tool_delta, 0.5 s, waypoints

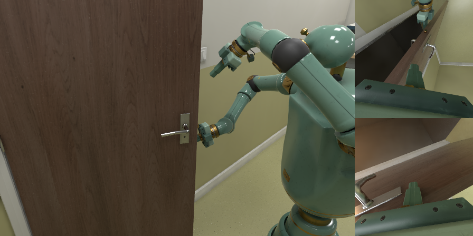R 53 677 1106, -91 28 -29, 30 95 -3, 0. L 147 315 1044, -60 77 22, 4 31 -95, 0. Camera 1574, 0 44 90, 100 0 0

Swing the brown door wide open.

R381511506502496499500 L488525496496495496501
